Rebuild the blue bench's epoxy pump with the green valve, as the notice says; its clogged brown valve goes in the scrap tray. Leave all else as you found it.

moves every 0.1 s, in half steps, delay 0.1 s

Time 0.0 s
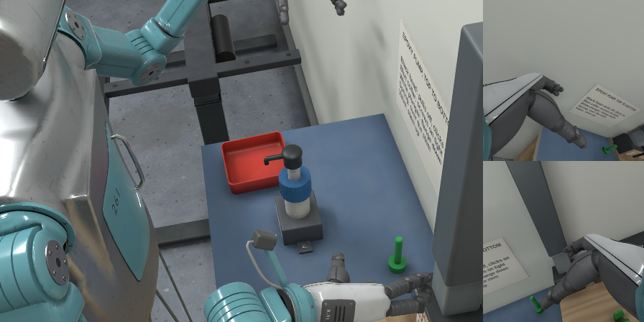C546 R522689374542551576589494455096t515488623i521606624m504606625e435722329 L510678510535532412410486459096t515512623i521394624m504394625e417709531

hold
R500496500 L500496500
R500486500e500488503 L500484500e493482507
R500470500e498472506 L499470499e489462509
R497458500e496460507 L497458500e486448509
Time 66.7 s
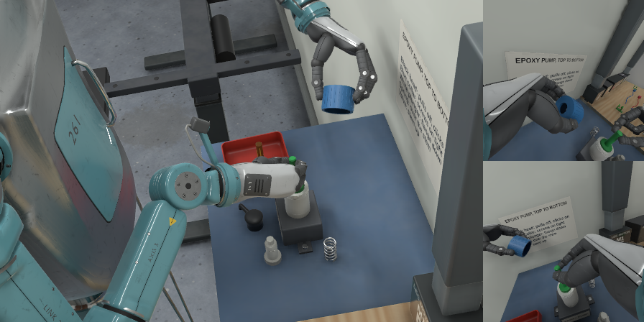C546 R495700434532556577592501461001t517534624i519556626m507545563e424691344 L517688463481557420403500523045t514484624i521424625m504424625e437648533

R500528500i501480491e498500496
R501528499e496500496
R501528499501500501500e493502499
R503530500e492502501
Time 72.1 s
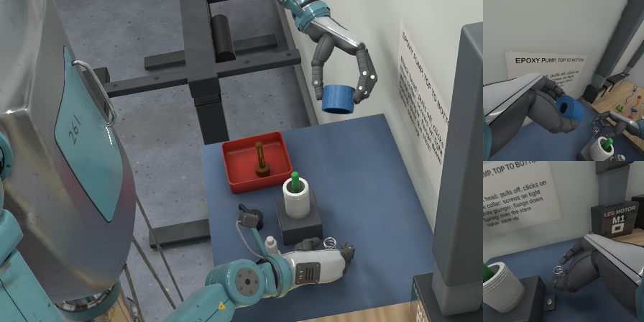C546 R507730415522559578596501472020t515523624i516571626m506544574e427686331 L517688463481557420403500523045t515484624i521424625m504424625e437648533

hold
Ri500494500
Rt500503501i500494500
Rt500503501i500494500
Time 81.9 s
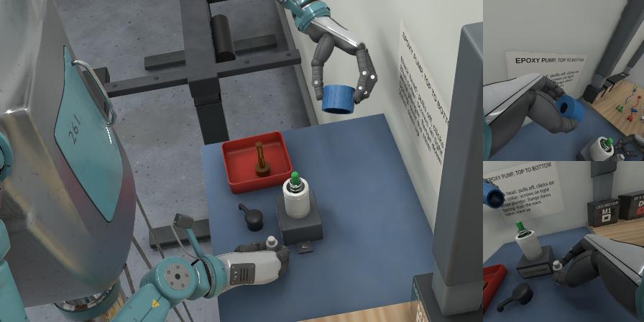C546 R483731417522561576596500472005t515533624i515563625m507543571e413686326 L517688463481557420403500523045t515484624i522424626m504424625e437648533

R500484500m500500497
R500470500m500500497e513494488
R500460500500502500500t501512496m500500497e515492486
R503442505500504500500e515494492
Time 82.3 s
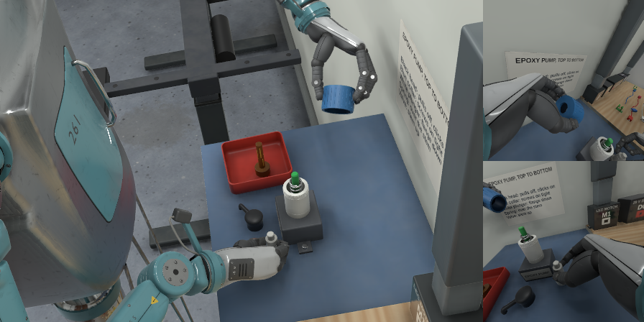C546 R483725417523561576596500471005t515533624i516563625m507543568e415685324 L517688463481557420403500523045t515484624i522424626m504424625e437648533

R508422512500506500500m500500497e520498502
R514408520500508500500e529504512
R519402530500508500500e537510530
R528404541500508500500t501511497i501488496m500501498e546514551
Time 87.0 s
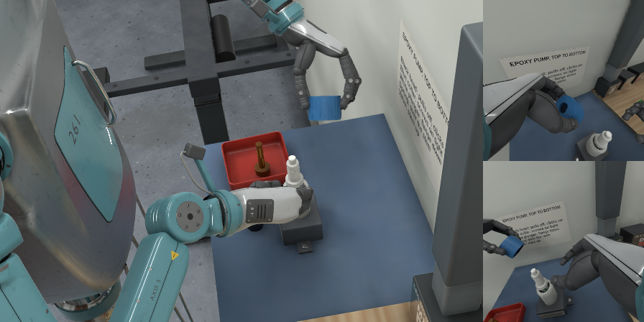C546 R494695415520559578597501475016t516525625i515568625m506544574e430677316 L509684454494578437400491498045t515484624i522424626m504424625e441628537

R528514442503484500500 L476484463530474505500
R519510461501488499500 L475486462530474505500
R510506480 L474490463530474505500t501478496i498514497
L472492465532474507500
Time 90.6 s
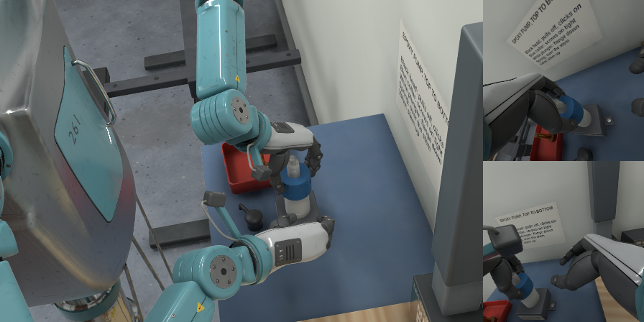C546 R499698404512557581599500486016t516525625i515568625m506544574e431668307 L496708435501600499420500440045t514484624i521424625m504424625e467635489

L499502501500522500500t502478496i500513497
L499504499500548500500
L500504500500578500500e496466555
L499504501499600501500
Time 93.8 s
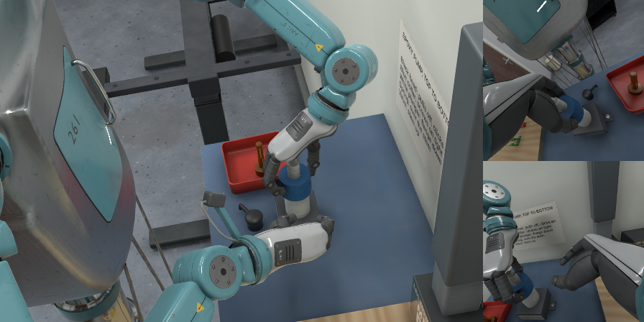C546 R499698404512557581599500486016t516525625i515568625m506544574e431668307 L495708436499600501589500545045t514484624i522424625m504423625e468630479

hold
L501502499499500499500t500489498i499507499m500504499
L500500500t500499500i500501500m500501500
Lt500501500i500499500m500499500
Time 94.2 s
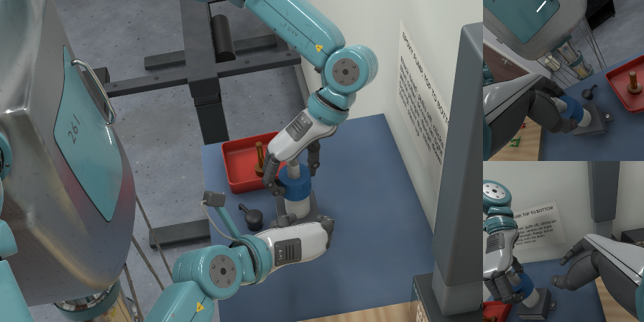C546 R499698404512557581599500486016t516525625i515568625m506544574e431668307 L495708436500600501589500545046t514484624i522424625m504423625e468630480

L501500499497498500500t500501500i500499500m500499500
L501502499497486500500t500502500i500498500m500498500
L500502500500466500500t500503500i500498500m500498500
L500500500500432500500t501505500i500495500m500495500
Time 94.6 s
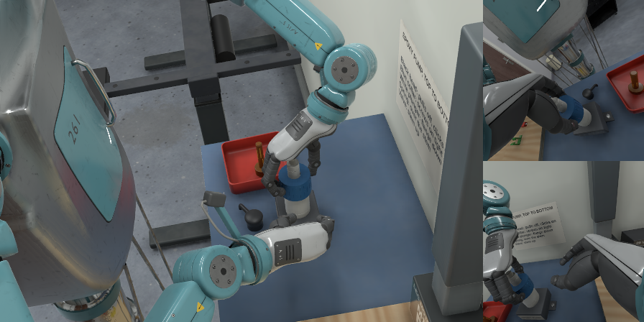C546 R499698404512557581599500486016t516525625i515568625m506544574e431668307 L495708436500600500586500551050t514486624i522421625m504421625e468629484

L500500500500404500500t501503500i499495500
L499498499499388499500i499497500m500498500
L497498497499384499500
L498498496499384499500
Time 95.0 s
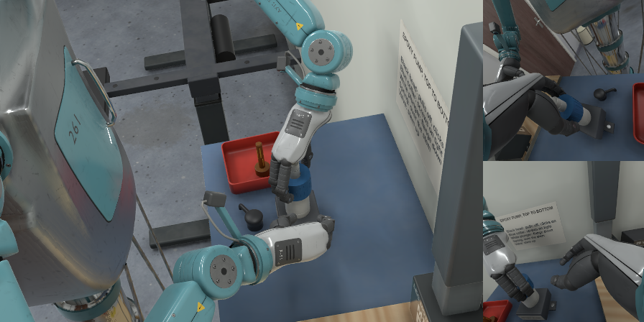C546 R499698405512557581599500486016t516525625i515568625m506544574e431668307 L495708436500600501535499594058t515490624i521417625m504417625e465622503

L498498496497390500500
L500498497497422500500
L501498499497456500500
L503500500500474500500
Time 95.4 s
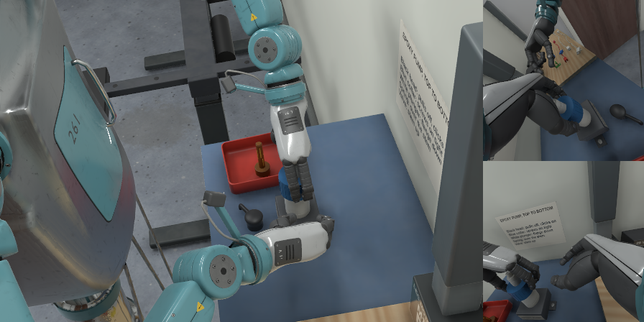C546 R499698404512557581599500486016t516525625i515568625m506544574e431668307 L495708435500600500470500596058t515490624i521417625m504417625e465607500

L500498500500478500500
L500498500500478500500e500482484
R500500500 L501500499500478500500
L501502501500476500500e500500500
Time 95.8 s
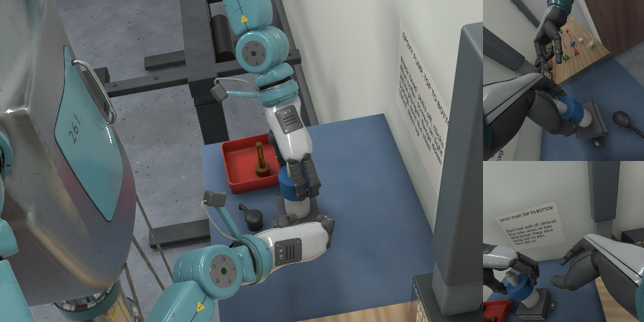C546 R499698404512557581599500486016t516525625i515568625m506544574e431668307 L495708435500600500456500590058t515490624i521417625m504417625e465603496

L500500500500478500500
L500500500500478500500
L500500500500476500500e500500500
L503500497500452500500e501512508
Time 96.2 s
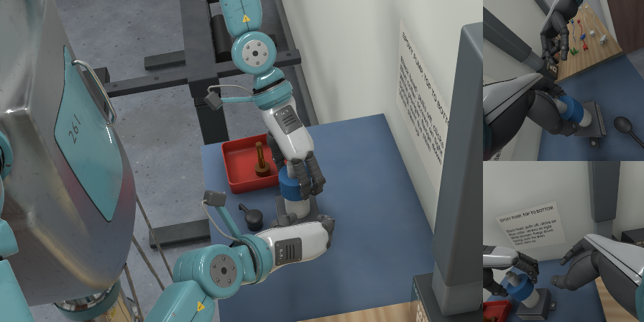C546 R499698405512557581599500486016t516525625i515568625m506544574e431668307 L495708435500600500441500581058t515490624i521417625m504417625e466603496

L503500497500416500500e503538518
L500502500500394500500e507572519
L499502501500386500500e505600512
L501500501500386500500e502618494
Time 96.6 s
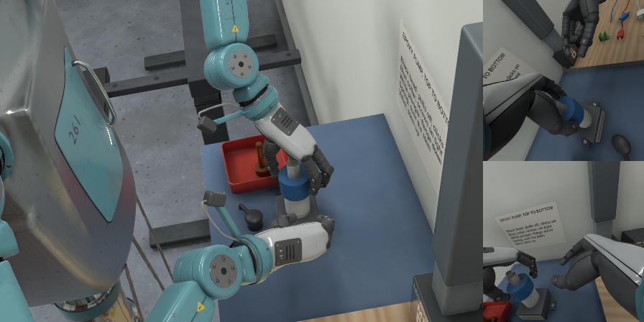C546 R499698405512557581599500486016t516525625i515568625m506544574e431668307 L495708435500600500406500534058t515490624i521417625m504417625e466616499

L503500503500390500500e498616475
L500502503500422500500
L500500500501464499500
hold
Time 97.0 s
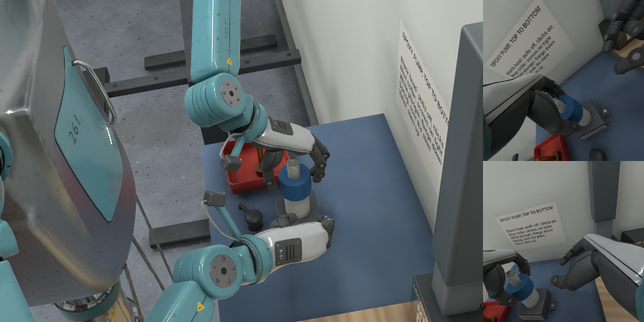C546 R499698405512557581599500486016t516525625i515568625m506544574e431668307 L495708435500600499404499470058t515490624i521417625m504417625e466632495

hold
hold
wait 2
L503500500
hold
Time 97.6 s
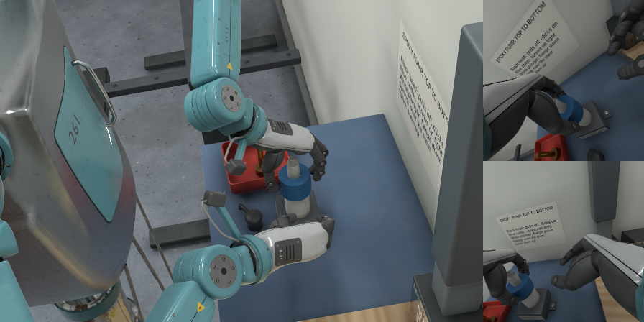C546 R499698405512557581599500486016t516525625i515568625m506544574e431668307 L496708435500600500405500470058t515490624i521417625m504417625e466632494

hold
hold
L500502500t500496500i500504500m500504500
Lt500494500i500505500m500505500
Li500505500m500505500
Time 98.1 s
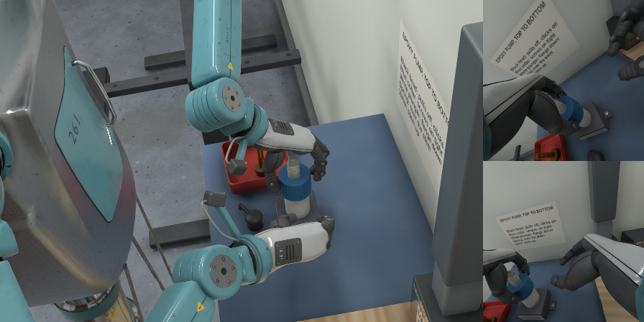C546 R499698405512557581599500486016t516525625i515568625m506544574e431668307 L496708435500600500405500470052t515487624i521420626m504420625e466632494

L500500500500504500500t500501500i500505500m500505500
L500500500500522500500t500501500i500505500m500505500
L500502500500548500500i500505500m499500500
L497502500500578500500t500496500i500502500m500501500e491468553
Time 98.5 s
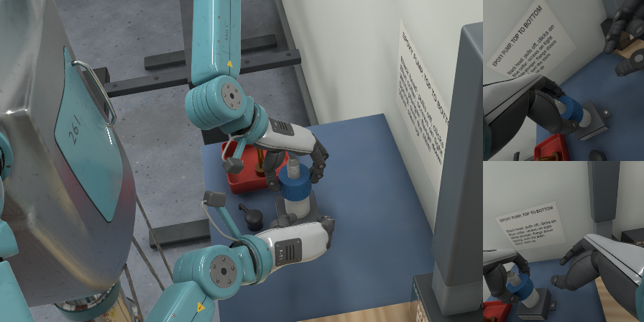C546 R499698405512557581599500486016t516525625i515568625m506544574e431668307 L496708435500600500401500485049t515488625i521424626m504424626e466630498

L497500500500602500500t501488499i500505499m500503499
L497500500500612500500t501481497i500510498m501506498e485448556
L499502501499614501500t501479496i500512497m500507498
L497502503499610501500t501479496i500514497m500508498
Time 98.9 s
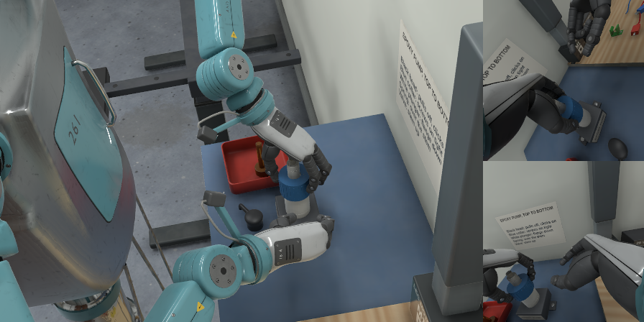C546 R499698405512557581599500486016t516525625i515568625m506544574e431668307 L495709435500600500418500557045t516485624i521425625m504424625e463620508

L499502501499604501500
L501500501500576500500
L503498503500544500500
L503498500499522499500
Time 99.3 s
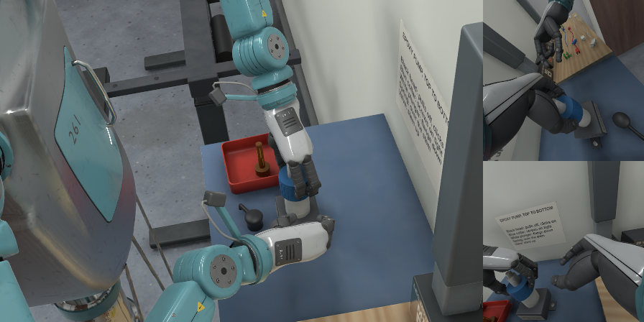C546 R499698404512557581599500486016t516525625i515568625m506544574e431668307 L495709435500600500461500592045t516485624i522425625m504425625e465606499

L504498498499516499500e501492490
L503498500500514500500e501500496
L503498503501514501500
L503498503501514501500e501504499
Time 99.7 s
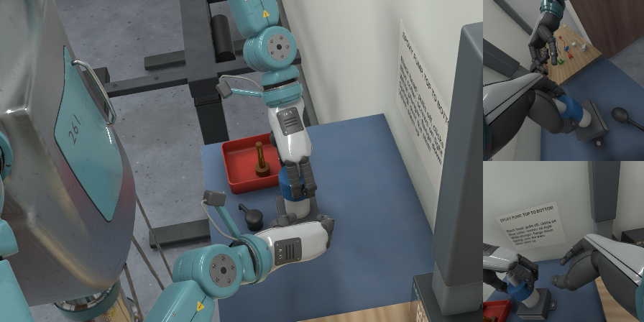C546 R499698405512557581599500486016t516525625i515568625m506544574e431668307 L495709435500600500471500596045t516485624i522425625m504425625e466606497

L503498503501516499500
L503498503500516500500
L501500501500514500500
L501500501500514500500
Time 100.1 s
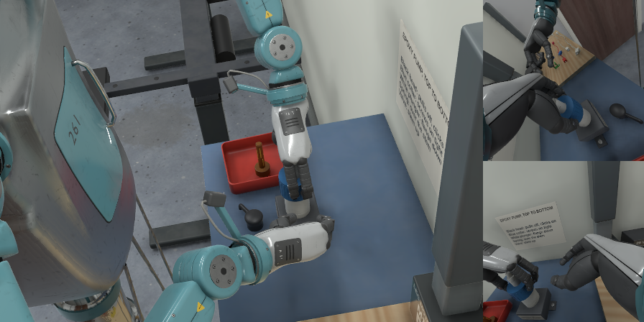C546 R499698405512557581599500486016t516525625i515568625m506544574e431668307 L495709435499600500482500598045t516485624i522425625m504425625e466607496

L501498501500516500500
L503498503500516500500t499480496
L503500503500516500500
L503498500499526499500e503520503
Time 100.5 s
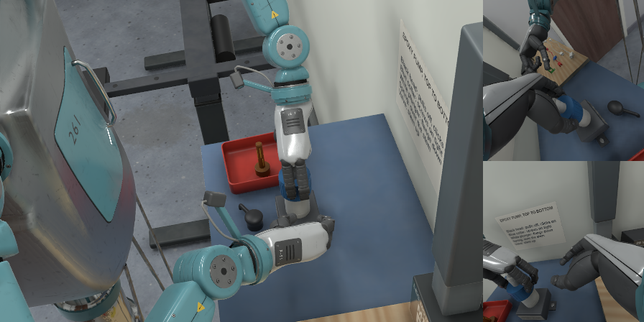C546 R499698404512557581599500486016t516525625i515568625m506544574e431668307 L495709435499600500494500600045t516485624i522425625m504425625e466607495

Re500500500 L504498498499562499500e504544504
L503498500499596499500e508576491
L504498501501612499500e508588467
L506500500501612499500e505586440
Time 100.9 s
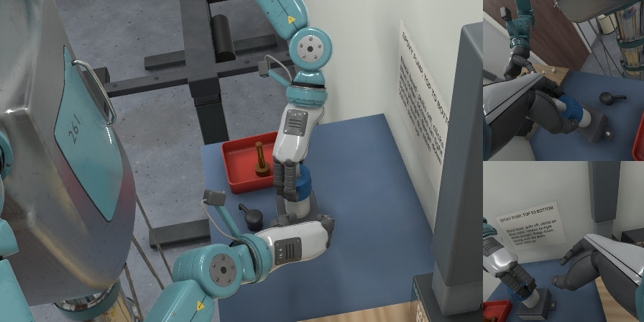C546 R499698405512557581599500486016t516525625i515568625m506544574e431668307 L495709435500600500550500586045t516485624i522425625m504425625e468621494

L507500501501602499500
L506498500500582500500e498544424
L504498498500546500500
L504498498499516499500
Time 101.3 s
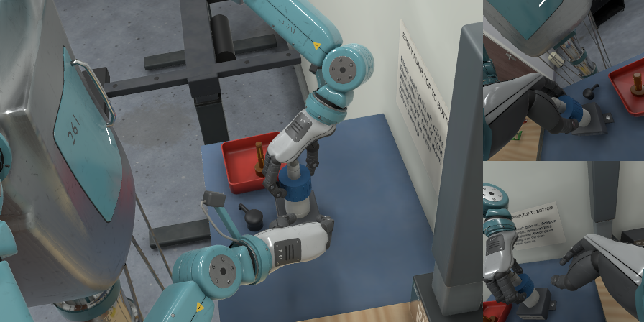C546 R499698405512557581599500486016t516525625i515568625m506544574e431668307 L495709436499600501589500546045t516485624i522425625m504424625e468631480

hold
hold
Lt500482498i499512498
L503496497t500492499i499506499m500504499
Lt500501500i500499500m500499500
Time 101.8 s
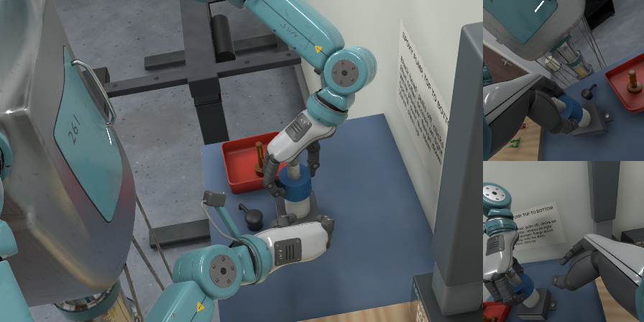C546 R499698405512557581599500486016t516525625i515568625m506544574e431668307 L495709436500600500589500545045t515485624i522425625m504424625e468631480

L503498497500496500500
L503498497500484500500t500502500i500499500m500499500
L501498499499468499500t500502500i500499500m500498500
L501498499499436499500t500504500i500497500m500496500
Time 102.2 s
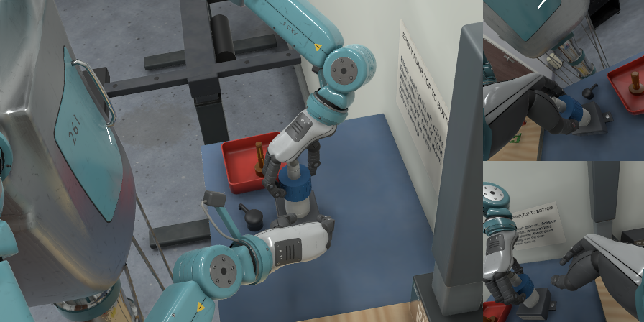C546 R499698404512557581599500486016t516525625i515568625m506544574e431668307 L495709436500600501584500554050t515487624i522422625m504422625e468630484

L499500499500408500500i500494500m500495500
L499500499499394501500t500502500i499494500
L499500499497392500500
L498498496499390499500i499500500
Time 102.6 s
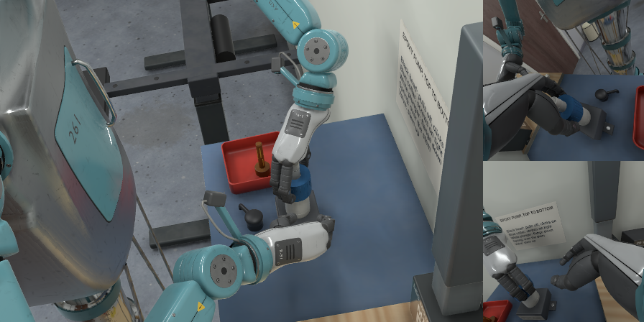C546 R499698405512557581599500486016t516525625i515568625m506544574e431668307 L495709436500600501529499596058t515490624i521416625m504417625e465623502

L498498496499396499500i500501500
L498498496497426500500
L501500499497456500500
L503500500500472500500
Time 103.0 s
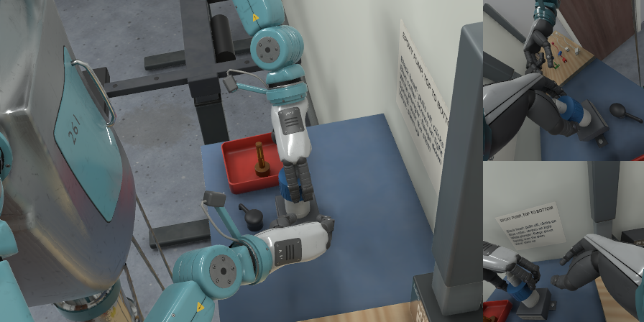C546 R499698404512557581599500486016t516525625i515568625m506544574e431668307 L495709435500600500475500597058t515490624i521416625m504417625e465610502

L500500500500476500500
L499500499500478500500
L500500497500478500500
L501498499499476499500e501490490
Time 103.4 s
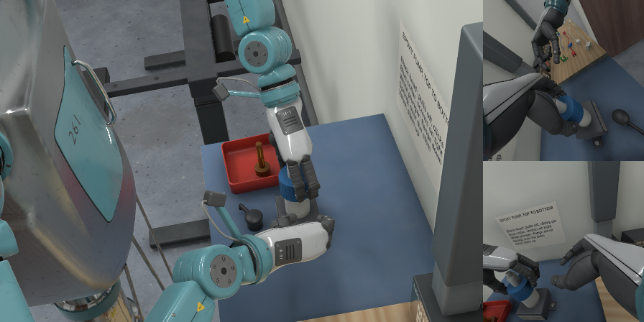C546 R499698405512557581599500486016t516525625i515568625m506544574e431668307 L495709435500600500459500591058t515490624i521417625m504417625e466604497

L501500501500476500500e499500504
L500502503501474501500
L500502500500448500500e499510510
L503498497499416499500e500540524
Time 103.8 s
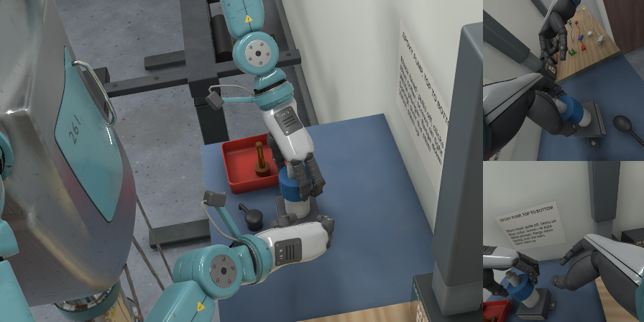C546 R499698405512557581599500486016t516525625i515568625m506544574e431668307 L496708435501600499438501579058t515490624i521417625m504417625e465605497

L499502499500398500500e499576537
L500502503501392501500e503588518
L502502504501394501500e506584484
L503500500500400500500e503592473
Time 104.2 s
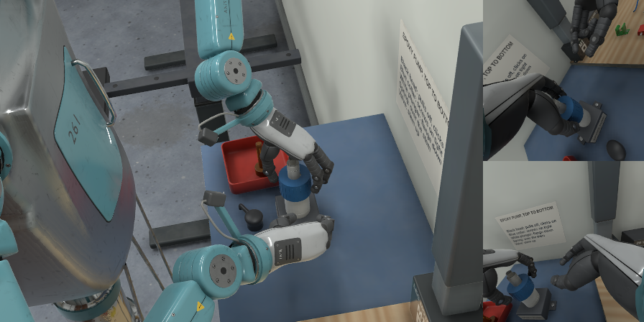C546 R499698405512557581599500486016t516525625i515568625m506544574e431668307 L495709435500600500401500516058t515490624i521417625m504417625e466621500

L501498499501430499500e499574480
L500500503501468499500
hold
hold
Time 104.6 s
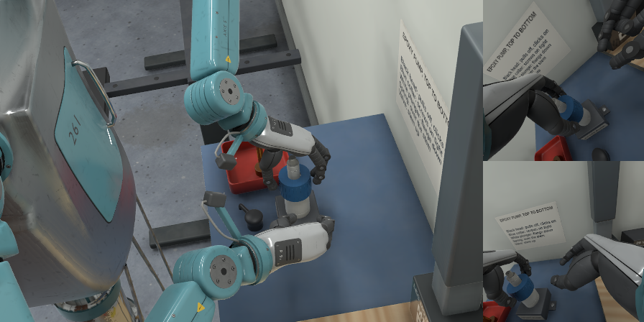C546 R499698405512557581599500486016t516525625i515568625m506544574e431668307 L495708435500600500401500485058t515490624i521417625m504417625e466630498

hold
L501502499t500495500i500504500m500505500
Lt500494500i500505500
L500502500i500505500m500505500
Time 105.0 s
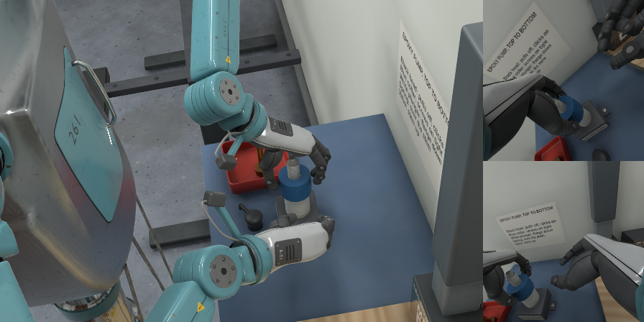C546 R499698405512557581599500486016t516525625i515568625m506544574e431668307 L496709435500600500401500485052t515487624i521420625m504420625e466630498

L500502500500504500500t500496500i500505500m500505500
L500500500500522500500t500501500i500505500m500505500
L500500500500544500500t500501500i500501500m501500500
L499502501499574501500t500492499i500504499m501501499e488472550
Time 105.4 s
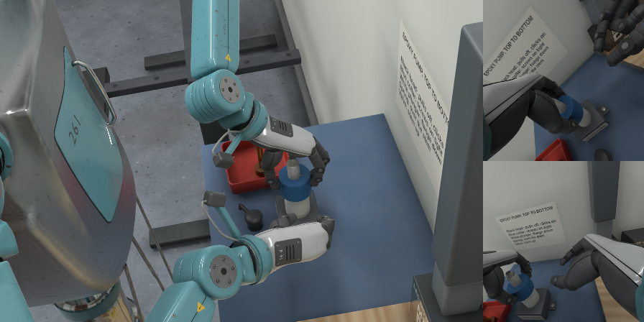C546 R499698405512557581599500486016t516525625i515568625m506544574e431668307 L496709435500600500400500500048t515487624i521423626m504423626e465629501

L497502500499596501500t501483498i500508499m500504499e486456552
L497500500500606500500t501478496i500512498m500506498
L497500500500610500500t501480497e497432513
L499502501499608501500t501480496i499513497m500508498
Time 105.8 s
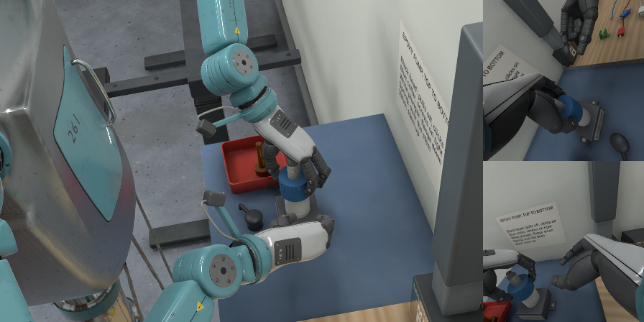C546 R499698405512557581599500486016t516525625i515568625m506544574e431667307 L495709435500600501425500566045t515483624i522424625m504423625e463618508

L500500500497600500500
L503496497497570497500i499513498e514438430
L503496500500540500500e506480466
L501498501501520501500
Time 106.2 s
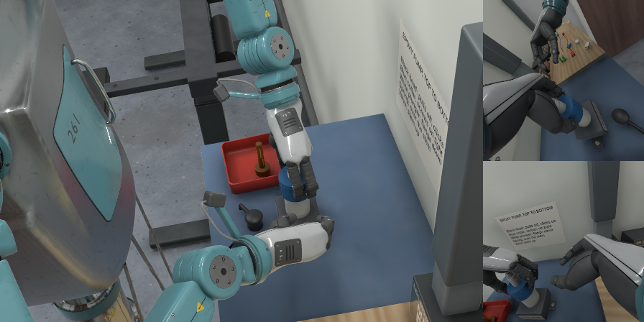C546 R499698405512557581599500486016t516525625i515568625m506544574e431668307 L495709435501600499468501595045t516484624i521425625m504425625e466606498

L501498501501516501500
L501500501501516501500
L501498501500514500500
L501498501500514500500
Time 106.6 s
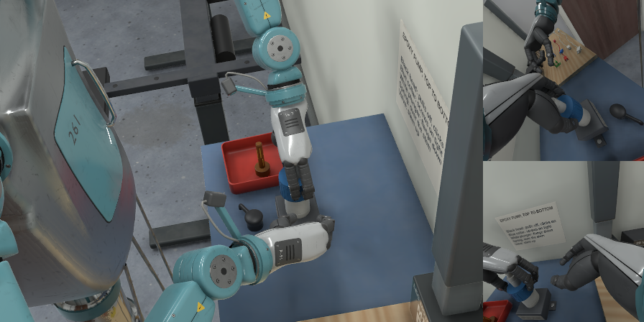C546 R499698404512557581599500486016t516525625i515568625m506544574e431668307 L495709435500600500480500598044t516484624i521424625m503424625e466607497

L501498501500514500500
L501500501500516500500
L501500501499516499500
L503498500500514500500e500508503
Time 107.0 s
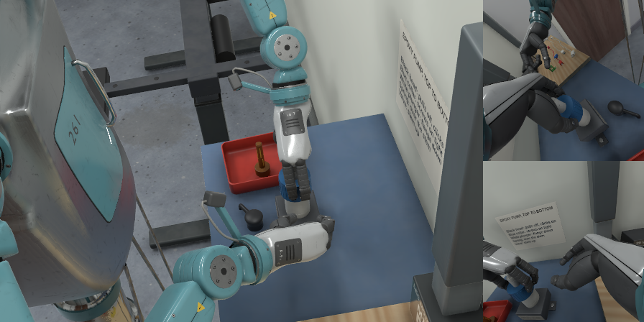C546 R499698404512557581599500486016t516525625i515568625m506544574e431668307 L495709435500600500491500600044t516483624i521424625m503424625e466608496

L503498500500514500500t499480496
L503498500500514500500
L500498500500516500500
Re499500499 L501498499499546499500e503532500
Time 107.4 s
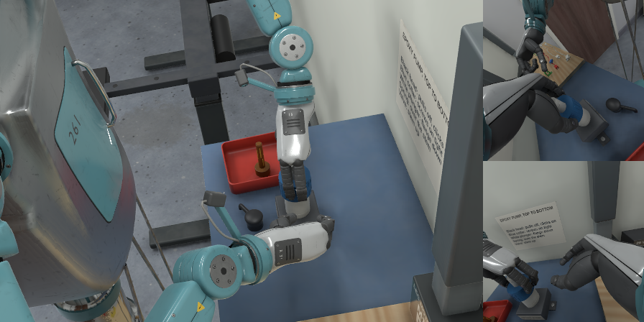C546 R499698405512557581599500486016t516525625i515568625m506544574e431668307 L495709435499600500502500600044t516483624i521424626m503424625e467609496

L501498499499582499500e505568497
L503498500500602500500e506588478
L504500498501606499500e507586447
L503500500501598499500
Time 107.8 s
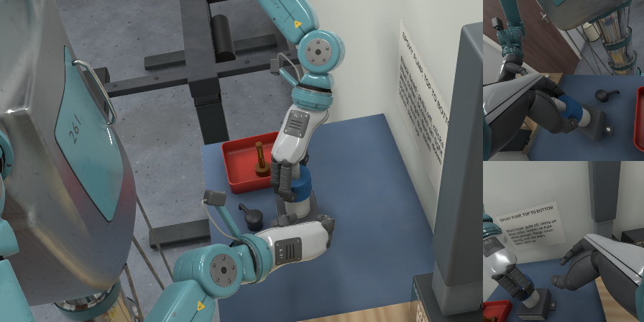C546 R499698405512557581599500485016t516525625i515568625m506544574e431668307 L495709436500600500563500578044t515484624i521424626m503424625e468625492

L503500500500588500500
L504498498500558500500
L503498497500524500500
hold
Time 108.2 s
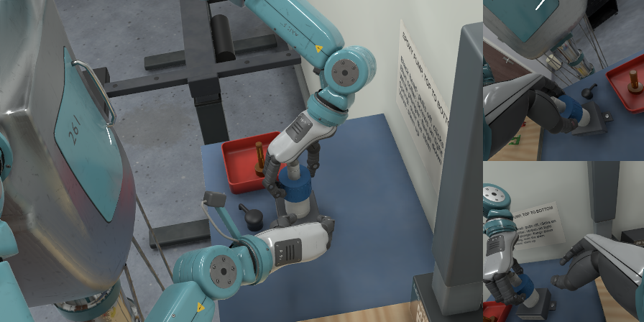C546 R499698405512557581599500486016t516525625i515568625m506544574e431668307 L495709436499600501589500545044t515483624i521424626m503423625e468630479

L501498499499500499500
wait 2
Lt500488498i500508498m501505499
Lt500498500i500501500m500501500
Lt500501500i500499500m500499500
L501496499500498500500t500502500i500499500m500499500
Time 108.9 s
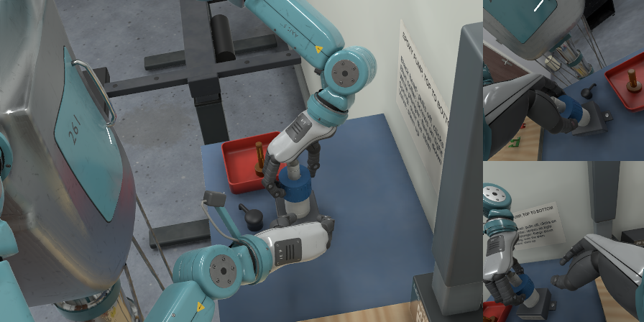C546 R499698405512557581599500486016t516525625i515568625m506544574e431668307 L495709436500600500589500545046t515484624i521423626m504422625e468630480

L500498497500486500500t500502500i500499500m500498500
L500498497500468500500t500502500i500498500m500498500
L500500500500438500500t500504500i499494500m500495500
L499502501500412500500m500497500e489490600
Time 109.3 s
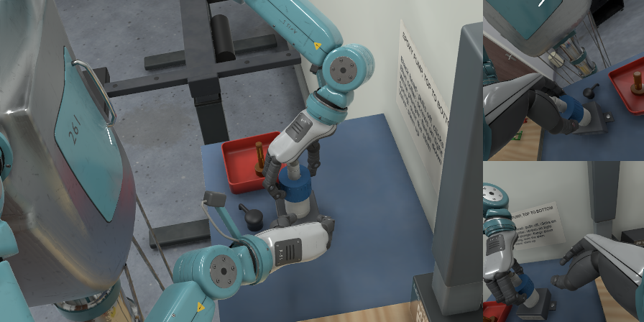C546 R499698405512557581599500486016t516525625i515568625m506544574e431668307 L495709436500600500581500558051t515487624i522420626m504420625e468628487

L497500500500400500500i500497500
L499498499497396500500
L500498497499396499500i500501500
L498500496499400499500
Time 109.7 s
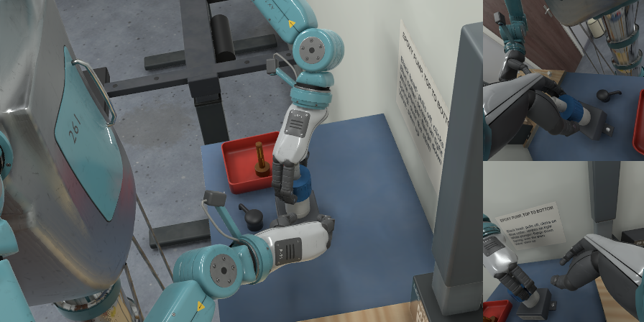C546 R499698405512557581599500486016t516525625i515568625m506544574e431668307 L495709436500600501523499597057t515490624i521416626m504417625e465621504

L497500497497428500500
L500500500497458500500
L501500499499474501500
L501500499500478500500
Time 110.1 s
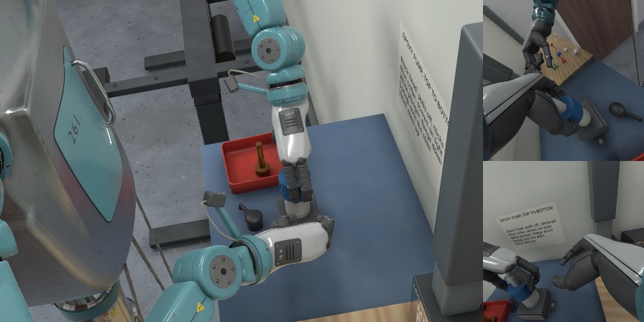C546 R499698405512557581599500486016t516525625i515568625m506544574e431668307 L495709435500600500478500598057t515490624i521417626m504417625e465611503

L501500499500478500500
L500500500500478500500
L500498497500480500500
L501498499500480500500e503484479
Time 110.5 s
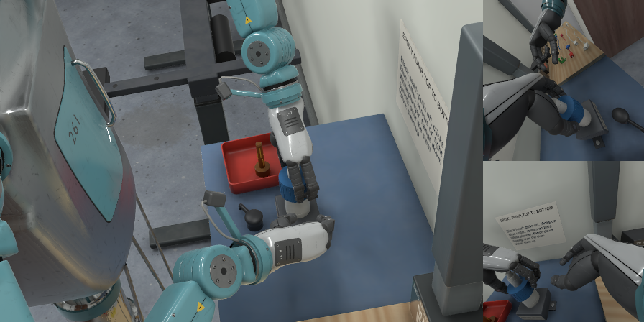C546 R499698405512557581599500486016t516525625i515568625m506544574e431668307 L495709435500600500463500593057t515490624i521417626m504417625e466606498

L501500499500478500500e500492494
L501500501500456500500e500500500
L501500499500426500500e501514508
L500500500500406500500e501542520
